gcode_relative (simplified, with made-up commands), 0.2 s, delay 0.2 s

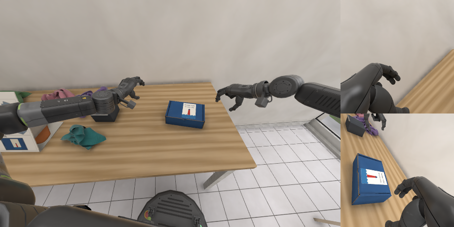R 545 -177 972, 14 15 -98, 60 78 21, 60, tips 15 10 124, 23 84 125, 6 85 125, -10 40 66, -21 39 60. L 574 267 978, 62 -12 -78, -76 14 -63, 60, tips 15 -9 125, 24 -84 125, 6 -85 125, -10 -40 66, -22 -39 60. Base. Head 10 45. Camera 102 14 1358, 66 12 -75, 17 -99 -1

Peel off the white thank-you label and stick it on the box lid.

T1 G91 G1 X-0.1 Y-3.2 Z1.7 A0.2 B-0.1 C-0.5 S59.8
T2 G91 G1 X-0.3 Y-0.7 Z0.4
